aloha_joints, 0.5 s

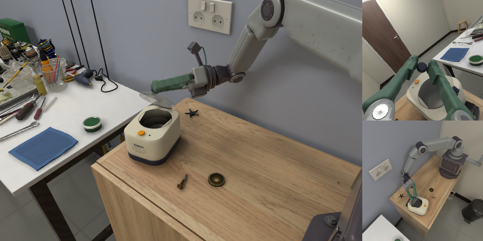R joints 31 80 70 92 89 71, 537 -71 174, 55 84 -1, 62 -41 -67, 19. Camera 115 339 511, 51 -61 -61, -78 -63 -3
[0.544, 1.405, 1.226, 1.599, 1.545, 1.244, 0.19]

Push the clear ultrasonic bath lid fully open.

[0.549, 1.424, 1.217, 1.621, 1.571, 1.257, 0.78]
